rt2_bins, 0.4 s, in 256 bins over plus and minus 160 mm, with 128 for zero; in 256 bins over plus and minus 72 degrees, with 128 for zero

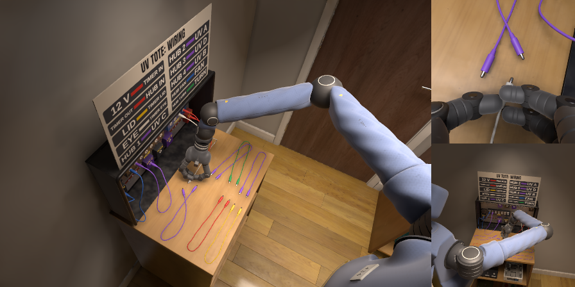R 813 -80 8, -11 35 -93, 82 56 11, 0, tips 0 -12 158, 15 4 157, -15 10 159. Base. Camera 311 341 1132, 41 -45 -79, -68 -73 7

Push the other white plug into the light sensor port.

0 128 128 130 128 128 128 254 128 130 128 128 127 128 128 126 128 128 128 128
